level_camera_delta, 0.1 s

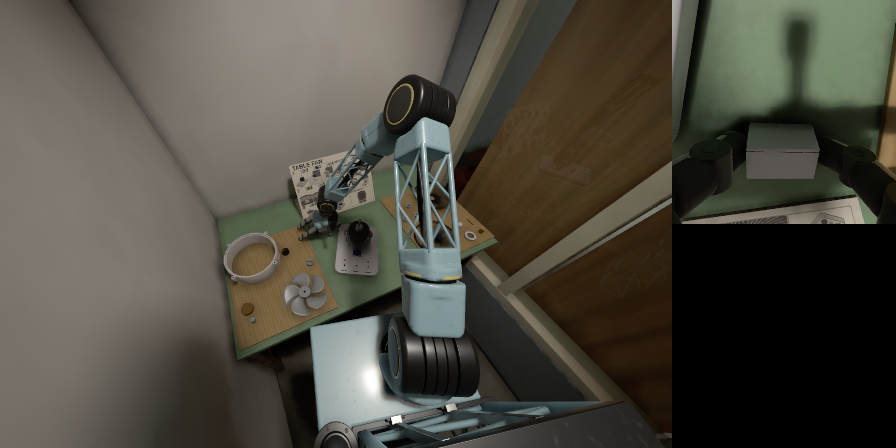R -63 893 671, -12 98 18, -97 -7 -22, 47, tips 0 -38 175, 30 115 165, 0 32 178, -30 113 166. Base. Camera 1700, 0 78 62, 100 0 0

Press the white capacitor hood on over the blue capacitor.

R500499500500500501485t500504499i500500500m500493498r500495503 B500500500
